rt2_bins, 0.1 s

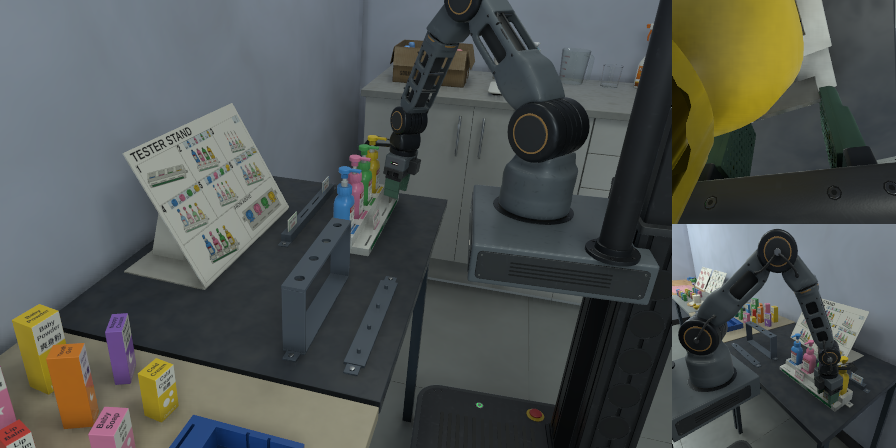R 370 -258 51, 11 -2 -99, -25 -97 0, 52. Base. Camera 229 1121 609, 19 -88 -44, -97 -22 2

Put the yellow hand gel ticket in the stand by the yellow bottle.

0 128 128 128 128 128 128 76 128 128 128
